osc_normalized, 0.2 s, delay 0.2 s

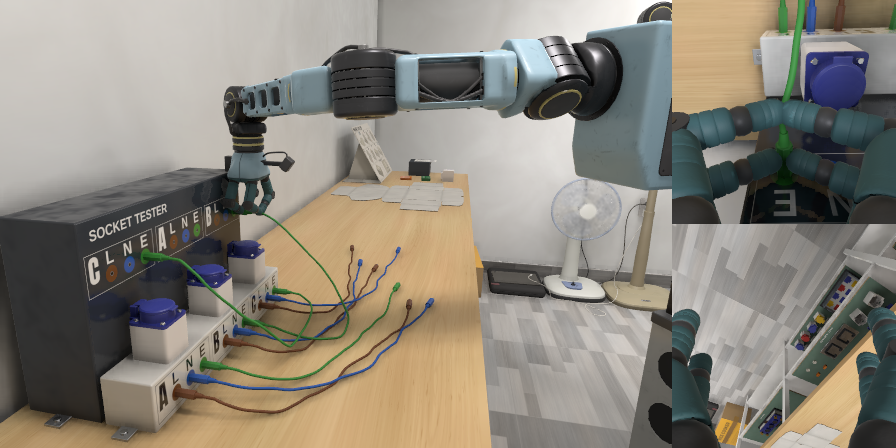R 343 -253 358, 0 0 -100, 0 100 0, 112, tips 19 -66 131, 19 66 131, -19 66 131, -19 -66 131. L 379 642 177, 1 0 -100, -85 53 0, 0, tips 19 5 108, 19 -6 109, -19 -9 107, -19 9 107. Base. Camera -565 738 416, 93 -27 -26, -27 -96 0

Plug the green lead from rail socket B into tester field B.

[0.007, 0.011, 0.000, 0.000, 0.000, 0.000, -1.00, 0.000, 0.000, 0.000, 0.000, 0.000, 0.000, 0.000, 0.000, 0.000, 0.000, 0.000, 0.000, -0.011, -0.019, -0.002, 0.000, 0.000, 0.000, 1.00, 0.000, 0.000, 0.000, 0.000, 0.000, 0.000, 0.000, 0.000, 0.000, 0.000, 0.000, 0.000, 0.001, 0.002, 0.000]
